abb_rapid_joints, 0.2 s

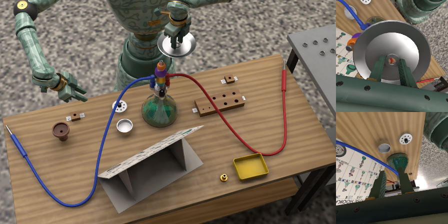R joints 66 73 -72 81 147 -87 120, 460 -397 254, 6 61 -79, -99 10 1, 27. L joints 105 14 -86 97 139 -117 156, 422 8 400, 1 1 -100, -54 84 1, 31. Torso joints 368. Base. Camera 1531 -436 1719, -51 19 -84, 31 95 3
T_ROB_R: MoveAbsJ [66.4,72.6,-71.8,81.0,146.9,-87.3,119.8], vmax, fine, tool0;
T_ROB_R: g_MoveTo 27.2;
T_ROB_L: MoveAbsJ [104.7,13.8,-86.1,96.8,138.6,-117.4,156.1], vmax, fine, tool0;
T_ROB_L: g_MoveTo 30.8;
Set_torso [367.9];
Set_base [0.0,0.0,0.0];

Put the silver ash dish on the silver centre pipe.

T_ROB_R: MoveAbsJ [66.4,72.6,-71.8,80.9,146.9,-87.3,119.7], vmax, fine, tool0;
T_ROB_L: MoveAbsJ [104.6,11.5,-86.2,93.5,138.3,-117.5,155.2], vmax, fine, tool0;
T_ROB_L: g_MoveTo 21.0;
Set_base [0.0,-0.2,0.0];
